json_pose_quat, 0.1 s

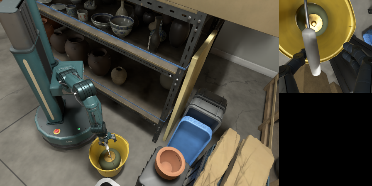R 294 -409 391, 23 5 -97, 95 22 23, 59, tips 0 -37 122, 10 36 123, -10 37 123. Camera 276 -913 1424, 22 65 -73, 97 -21 11
{"arm": {"position": [0.294, -0.409, 0.391], "rotation": [0.073, 0.618, 0.778, 0.093], "gripper": 0.059, "thumb": [0.000, -0.037, 0.122], "index": [0.010, 0.036, 0.123], "middle": [-0.010, 0.037, 0.123]}}

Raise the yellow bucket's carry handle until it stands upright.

{"arm": {"position": [0.304, -0.407, 0.391], "rotation": [0.068, 0.618, 0.778, 0.089], "gripper": 0.060, "index": [0.010, 0.037, 0.123], "middle": [-0.010, 0.038, 0.123]}}
